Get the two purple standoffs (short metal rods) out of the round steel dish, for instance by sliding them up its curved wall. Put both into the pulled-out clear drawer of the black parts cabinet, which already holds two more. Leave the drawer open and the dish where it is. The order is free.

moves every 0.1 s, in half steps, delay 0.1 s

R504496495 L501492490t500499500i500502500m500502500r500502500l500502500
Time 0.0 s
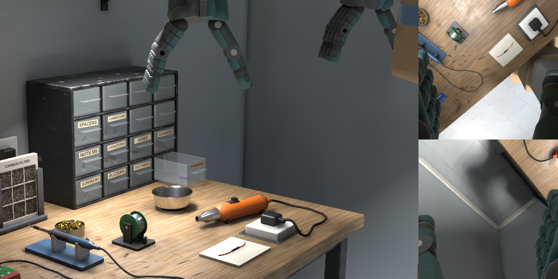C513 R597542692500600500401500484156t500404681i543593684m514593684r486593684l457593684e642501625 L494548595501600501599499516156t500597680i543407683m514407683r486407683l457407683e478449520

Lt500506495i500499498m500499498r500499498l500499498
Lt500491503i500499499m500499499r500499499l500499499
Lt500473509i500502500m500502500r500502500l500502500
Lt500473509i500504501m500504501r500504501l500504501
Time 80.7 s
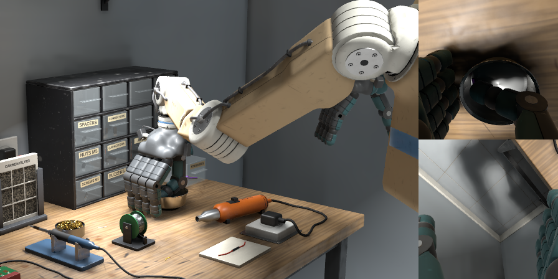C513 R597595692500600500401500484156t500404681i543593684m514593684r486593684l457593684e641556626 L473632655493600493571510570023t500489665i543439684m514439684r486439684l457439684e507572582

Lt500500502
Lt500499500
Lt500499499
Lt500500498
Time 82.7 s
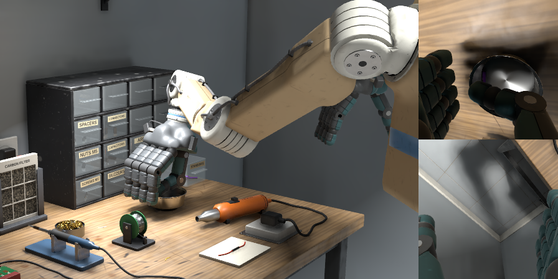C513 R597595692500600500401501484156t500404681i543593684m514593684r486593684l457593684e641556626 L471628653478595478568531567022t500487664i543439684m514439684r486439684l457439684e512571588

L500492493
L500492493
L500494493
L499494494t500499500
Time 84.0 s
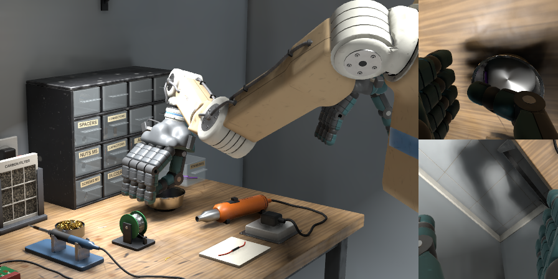C513 R597595692500600500401500484156t500404681i543593684m514593684r486593684l457593684e641556626 L470627652478595478568531567020t500485663i543439684m514439684r486439684l457439684e511571587

L512496509517500485500
L514500513521500481500
L515506510521500481500
L515508510516500484500t500501501
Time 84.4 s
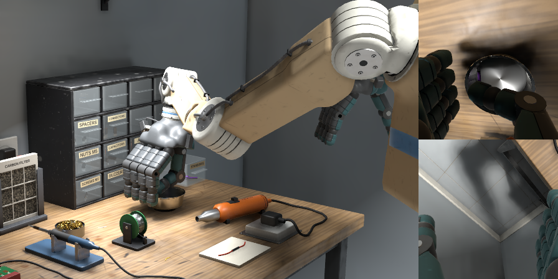C513 R597595692500600500401500484156t500404681i543593684m514593684r486593684l457593684e641556626 L472627654487598487570519569021t500486663i543439684m514439684r486439684l457439684e508571584

L513508506510500490500
L514502508
L518498508
L522496510
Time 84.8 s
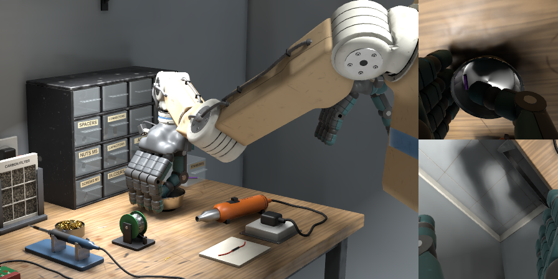C513 R597595692500600500401500484156t500404681i543593684m514593684r486593684l457593684e641556626 L475630657495600495571508570022t500487664i543439684m514439684r486439684l457439684e507572582

L525496511
L522494510i500501499m500501499r500501499l500501499
L521494509i500502499m500502499r500502499l500502499
L513496502502500499500
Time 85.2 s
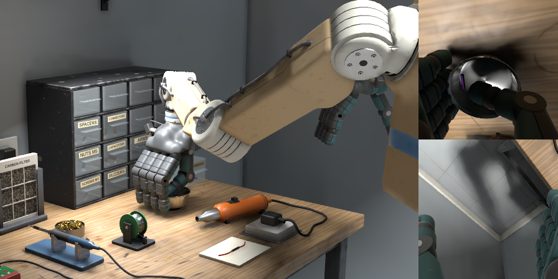C513 R597595692500600500401501484156t500404681i543593684m514593684r486593684l457593684e641556626 L479630659495600495571508570022t500487664i543439684m514439684r486439684l457439684e508572584

L502496496503500498500i500502500m500502500r500502500l500502500
L497494490i500501501m500501501r500501501l500501501
Li500500501m500500501r500500501l500500501
Li500499501m500499501r500499501l500499501
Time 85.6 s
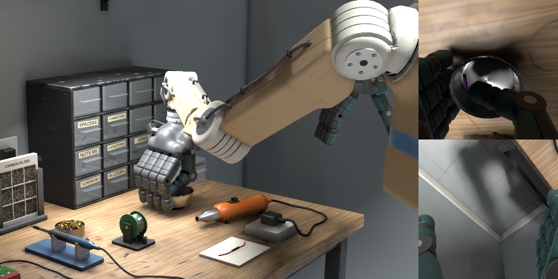C513 R597595692500600500401501484156t500404681i543593684m514593684r486593684l457593684e641556626 L480630660496600496571506570020t500487664i543441683m514441683r486441683l457441683e508573583

L502496499i500499500m500499500r500499500l500499500
hold
hold
hold
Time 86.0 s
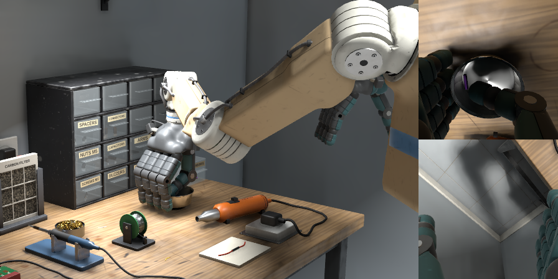C513 R597595692500600500401501484156t500404681i543593684m514593684r486593684l457593684e641556626 L479630660496600496571506570021t500487664i543440684m514440684r486440684l457440684e508573583

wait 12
L497500495502500499500
L493506492503500498500
L492508491500500500500
L495504491497500502500
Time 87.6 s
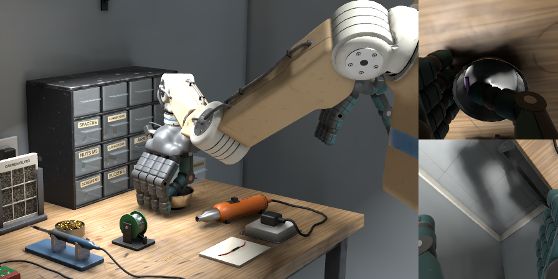C513 R597595692500600500401500484156t500404681i543593684m514593684r486593684l457593684e641556626 L478631659497600497571504570021t500487664i543440684m514440684r486440684l457440684e507573582

L498502492498500504500
L498500492498500504500
L498500492498498504500
L499498494498498504500
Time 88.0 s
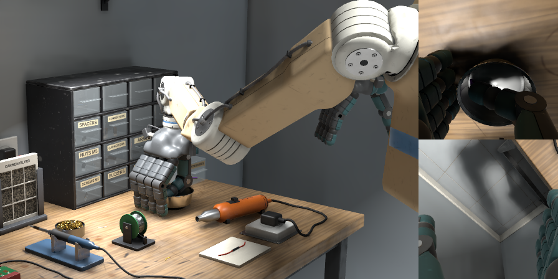C513 R597595692500600500401500484156t500404681i543593684m514593684r486593684l457593684e641556626 L477633658494600494571508570021t500487664i543440684m514440684r486440684l457440684e508573582

L499498491497500502500t500501501
R502496496 L499498491t500502501
L498498492
L498498492499500503500t500502501
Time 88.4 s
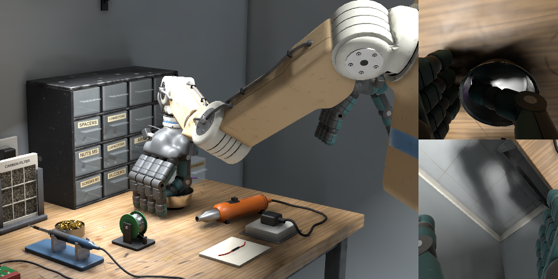C513 R597595692500600500401500484156t500404681i543593684m514593684r486593684l457593684e641556626 L476632657493600493571510570022t500488664i543440684m514440684r486440684l457440684e508573583

L498498492
L498496492499500503500t500501501
L498496492498500504500t500500501
L498496492496500505500t500499501
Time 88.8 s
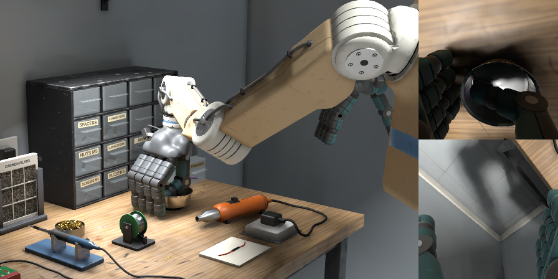C513 R597595692500600500401500484156t500404681i543593684m514593684r486593684l457593684e641556626 L475632656491599492571512570023t500489665i543440684m514440684r486440684l457440684e508573582

L499494494494500506500t500498500
L501494495492500507500t500497499
L501492495492500507500t500495498
L500490496492500509500t500495496
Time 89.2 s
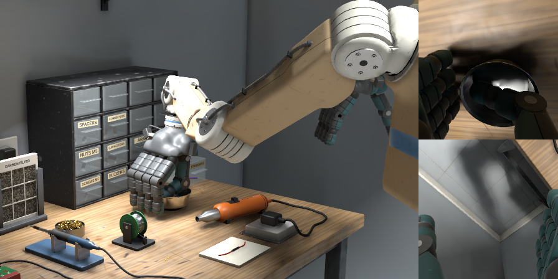C513 R597595692500600500401501484156t500404681i543593684m514593684r486593684l457593684e641556626 L475632656487598487570518569022t500488665i543440684m514440684r486440684l457440684e510573584

L500488496490500510500t500496496
L501488495490500510500t500497496
L501486495492500509500t500500497
L499486494495500507500t500502499
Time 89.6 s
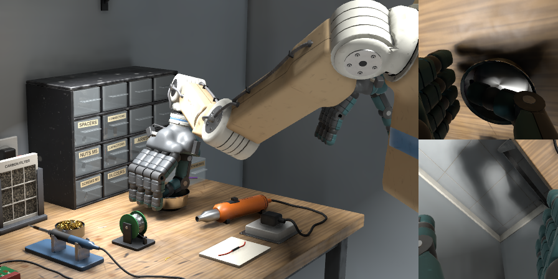C513 R597595692500600500401501484156t500404681i543593684m514593684r486593684l457593684e641556626 L474631655480596480568528567019t500485662i543440684m514440684r486440684l457440684e513572588

L499486494498500504500t500505502
L500488493t500506504
L501486495t500503503
L501488495t500500502
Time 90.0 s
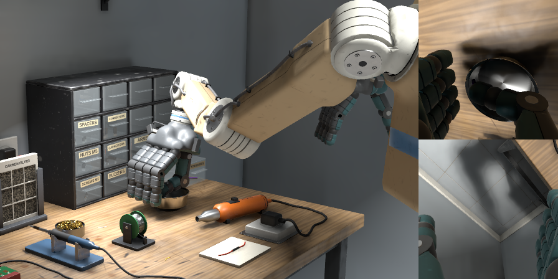C513 R597595692500600500401501484156t500404681i543593684m514593684r486593684l457593684e641556626 L473629654478595478568531567023t500489663i543440684m514440684r486440684l457440684e513572589

L500490496
L500492496t500498500
L499492494t500497499
Lt500496498
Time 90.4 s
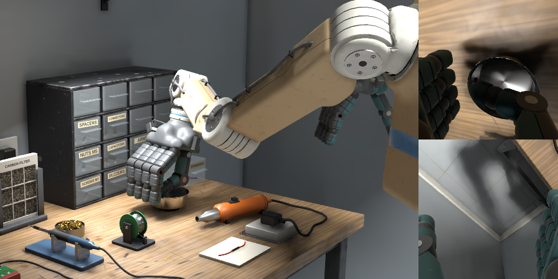C513 R597595692500600500401500484156t500404681i543593684m514593684r486593684l457593684e641556626 L473628654478595478568531567023t500489665i543440684m514440684r486440684l457440684e513572588

Lt500496497
Lt500496497
hold
Lt500499499
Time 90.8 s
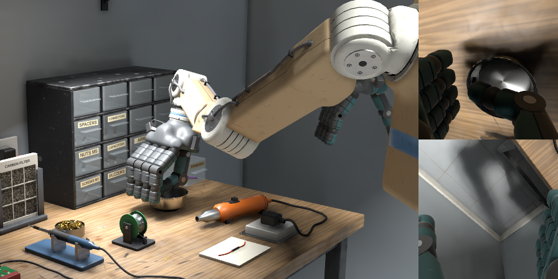C513 R597595692500600500401501484156t500404681i543593684m514593684r486593684l457593684e641556626 L473627654478595478568531567020t500485663i543440684m514440684r486440684l457440684e513572588

Lt500501501
Lt500503501
hold
Lt500502501
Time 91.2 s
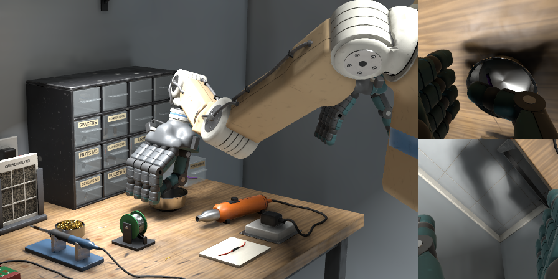C513 R597595692500600500401500484156t500404681i543593684m514593684r486593684l457593684e641556626 L473627654478595478568531567020t500486663i543440684m514440684r486440684l457440684e512572588

hold
L506496499506500494500
L510496501514500485500
L511498503521498481500
L513504506521498481500
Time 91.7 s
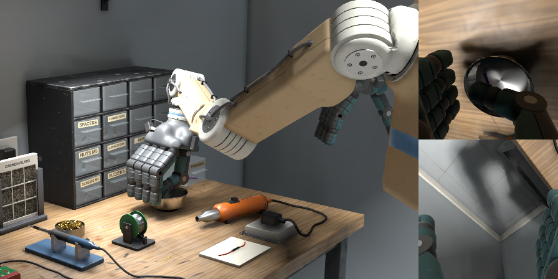C513 R597595692500600500401500484156t500404681i543593684m514593684r486593684l457593684e641556626 L474628654483597483569525568022t500487664i543440684m514440684r486440684l457440684e510572586

L514506508516500484500
L515506510510500490500
L518502511
L520500511502500499500
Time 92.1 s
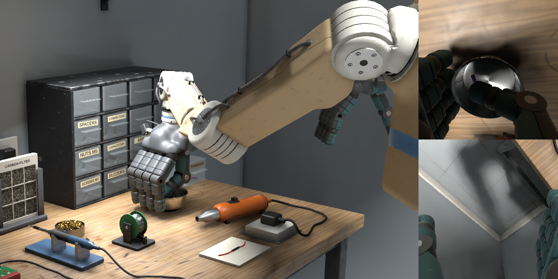C513 R597595692500600500401501484156t500404681i543593684m514593684r486593684l457593684e641556626 L476630657494600494571508570022t500487664i543440684m514440684r486440684l457440684e507573581

L523498512
L523498512
L518498508502500499500
L512502500
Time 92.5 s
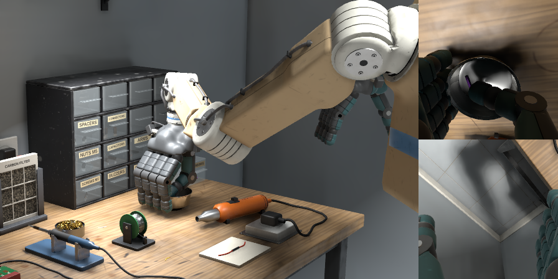C513 R597595692500600500401501484156t500404681i543593684m514593684r486593684l457593684e641556626 L480630659495600495571507570022t500487664i543439684m514439684r486439684l457439684e509573583

L503504494
L500502493502500499500
L496498493
L494498490498500501500
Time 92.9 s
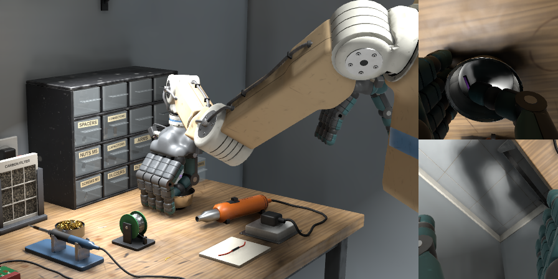C513 R597595692500600500401500484156t500404681i543593684m514593684r486593684l457593684e641556626 L481632660496600496571506570022t500487664i543439684m514439684r486439684l457439684e509574583

L496498489
L496496489499500503500
L495496491
L499496494
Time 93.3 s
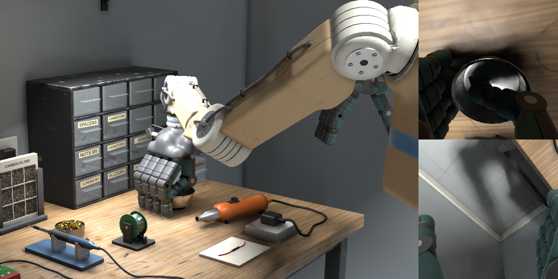C513 R597595692500600500401500484156t500404681i543593684m514593684r486593684l457593684e641556626 L479632658495600495571507570022t500487664i543439684m514439684r486439684l457439684e508574582

hold
hold
hold
L502496499
L500496500
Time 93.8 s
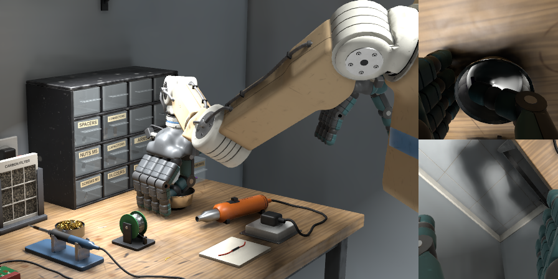C513 R597595692500600500401500484156t500404681i543593684m514593684r486593684l457593684e641556626 L479632658494600495571507570022t500487664i543439684m514439684r486439684l457439684e508574581

L499496498
L499498494
L499498494
L499498494498500501500
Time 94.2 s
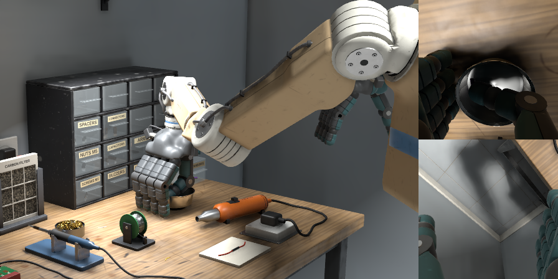C513 R597595692500600500401500484156t500404681i543593684m514593684r486593684l457593684e641556626 L478633658494600495571507570022t500487664i543439684m514439684r486439684l457439684e508574581

L498498492497500502500t500501501
L498498492t500501502
L498498492499500503500
L498498492t500502503
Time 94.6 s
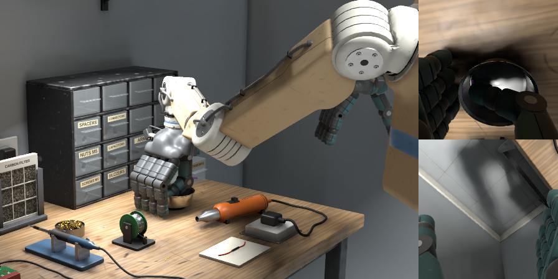C513 R597595692500600500401500484156t500404681i543593684m514593684r486593684l457593684e641556626 L477633657494600493571509570022t500488664i543439684m514439684r486439684l457439684e508574582

L497500490
L497500490498500501500
L497500490t500500501
L497500490497498502500t500499499
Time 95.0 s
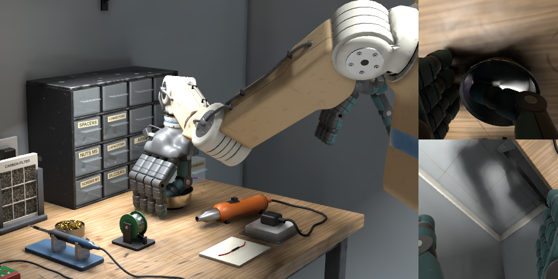C513 R597595692500600500401500484156t500404681i543593684m514593684r486593684l457593684e641556626 L477632656492599493571511570023t500489666i543439684m514439684r486439684l457439684e508574582

L497498490498498504500t500498498
L497498490496500505500t500497496
L498496489494500506500t500496495
L500492493492500507500
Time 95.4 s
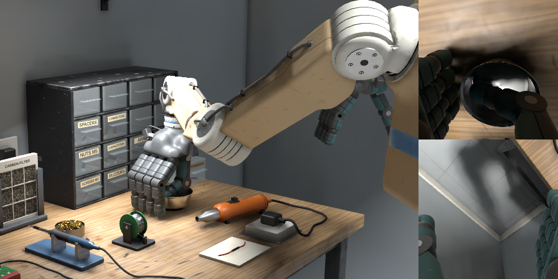C513 R597595692500600500401501484156t500404681i543593684m514593684r486593684l457593684e641556626 L476632655490599490570514570023t500488664i543439684m514439684r486439684l457439684e509574582

L500490496492500509500
L500490496492500509500t500498498
L501490495490500510500t500500501
L501488495490500510500t500502504
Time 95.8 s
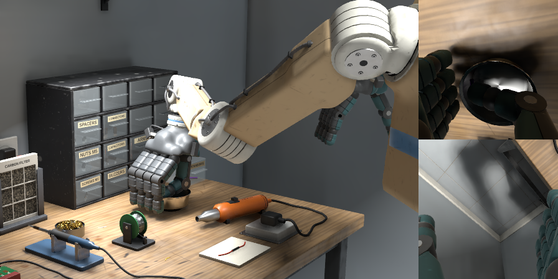C513 R597595692500600500401501484156t500404681i543593684m514593684r486593684l457593684e641556626 L475631654484597484569523569021t500486662i543439684m514439684r486439684l457439684e511573585

L502488496492500509500t500504506
L501488495493500508500t500504506
L501486495t500501501
L500486496t500499499
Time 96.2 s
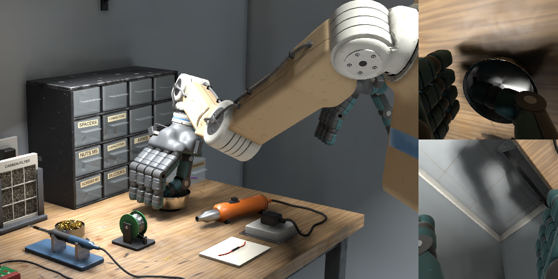C513 R597595692500600500401501484156t500404681i543593684m514593684r486593684l457593684e641556626 L475629654477595478567531567024t500489667i543439684m514439684r486439684l457439684e514573588

L499486494t500499498
L499488494t500499498
L499488494
L499490494
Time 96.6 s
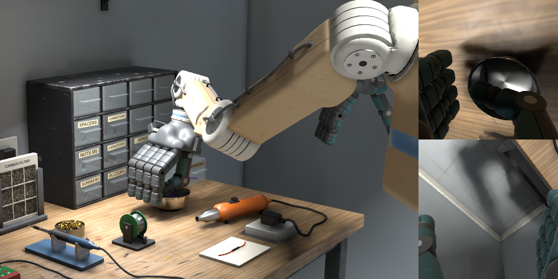C513 R597595692500600500401501484156t500404681i543593684m514593684r486593684l457593684e641556626 L474628653477595478567531567022t500488665i543439684m514439684r486439684l457439684e513573588

L500490493
L501492495
L500492496
L500492496
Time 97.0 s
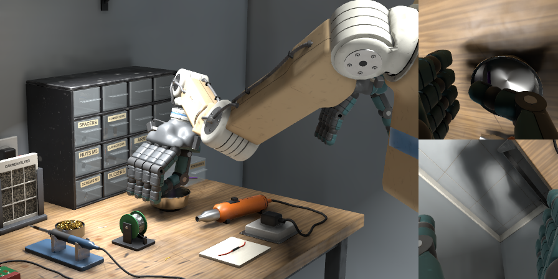C513 R597595692500600500401500484156t500404681i543593684m514593684r486593684l457593684e641556626 L473627653477595478567531567022t500487664i543439684m514439684r486439684l457439684e512573587

L499492494
hold
L500496493
hold
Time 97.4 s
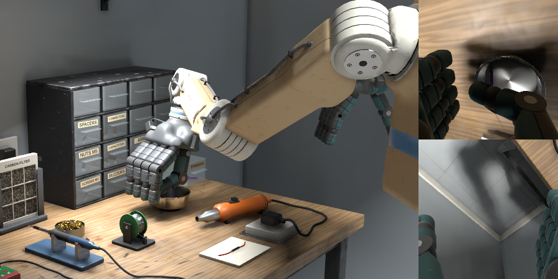C513 R597595692500600500401500484156t500404681i543593684m514593684r486593684l457593684e641556626 L473626652477595478567531567022t500487664i543439684m514439684r486439684l457439684e512572587

hold
hold
L509492504507500492500
L515492510514500485500
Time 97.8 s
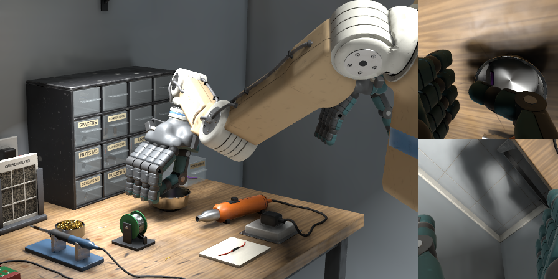C513 R597595692500600500401500484156t500404681i543593684m514593684r486593684l457593684e641556626 L473627652478595479568531567022t500487664i543439684m514439684r486439684l457439684e512573586

L516500512518500483500
L519510512519500482500
L520512514516500484500
L520510514512500488500
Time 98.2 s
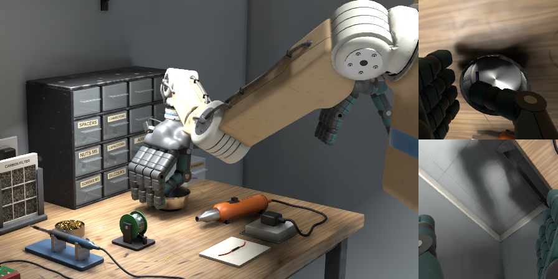C513 R597595692500600500401500484156t500404681i543593684m514593684r486593684l457593684e641556626 L476628655491599491571513570022t500487664i543439684m514439684r486439684l457439684e508573583

L520504514
L518500511503500498500
L518498511
L516498507
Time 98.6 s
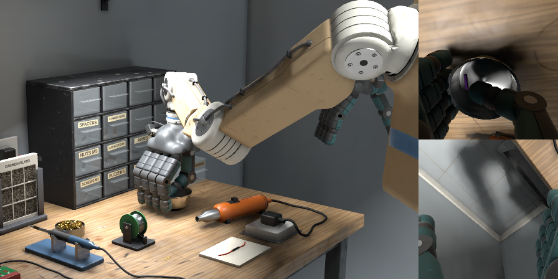C513 R597595692500600500401501484156t500404681i543593684m514593684r486593684l457593684e641556626 L480630659495600495571507570022t500487664i543439684m514439684r486439684l457439684e508573583

L509498499
L499498494502500499500
L495498491
L499496494
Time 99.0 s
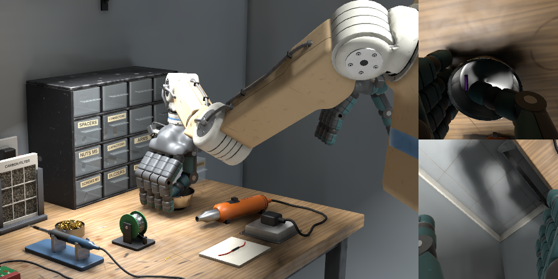C513 R597595692500600500401500484156t500404681i543593684m514593684r486593684l457593684e641556626 L480631659496600496571506570022t500487664i543439684m514439684r486439684l457439684e509574583

hold
hold
Li500490500m500490500r500490500l500490500
Li500492500m500492500r500492500l500492500
Li500493500m500493500r500493500l500493500
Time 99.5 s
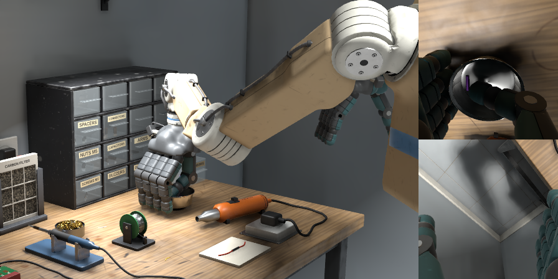C513 R597595692500600500401500484156t500404681i543593684m514593684r486593684l457593684e641556626 L480631659496600496571506570028t500487664i543433684m514433684r486433684l457433684e508574582

Li500495501m500495501r500495501l500495501
Li500495501m500495501r500495501l500495501
Li500495500m500495500r500495500l500495500
Li500494500m500494500r500494500l500494500
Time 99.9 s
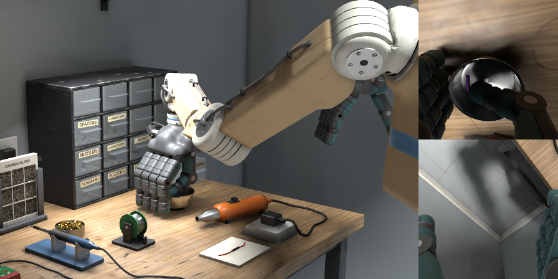C513 R597595692500600500401500484156t500404681i543593684m514593684r486593684l457593684e641556626 L480631659496600496571506570034t500487664i543428684m514428684r486428684l457428684e508574582

Li500494500m500494500r500494500l500494500
Li500495500m500495500r500495500l500495500
Li500495500m500495500r500495500l500495500
Li500495500m500495500r500495500l500495500
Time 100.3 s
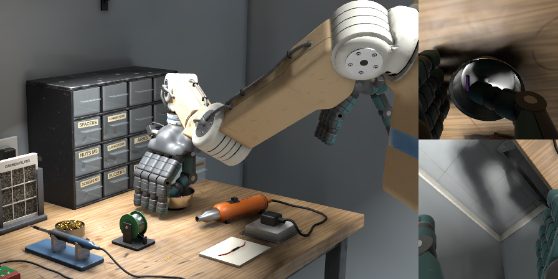C513 R597595692500600500401500484156t500404681i543593684m514593684r486593684l457593684e641556626 L480631659496600496571506570040t500487664i543422684m514422684r486422684l457422684e508574582

Li500495500m500495500r500495500l500495500
Li500495499m500495499r500495499l500495499
L498498497502500499500i500496499m500496499r500496499l500496499
L494502494502500496500
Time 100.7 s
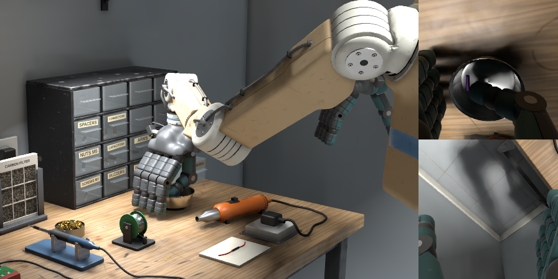C513 R597595692500600500401500484156t500404681i543593684m514593684r486593684l457593684e641556626 L480631659496600496571506570046t500487664i543415684m514415684r486415684l457415684e508574582

L493504492i500498500m500498500r500498500l500498500
L496502493
L499500494499500503500
L498498492498500504500
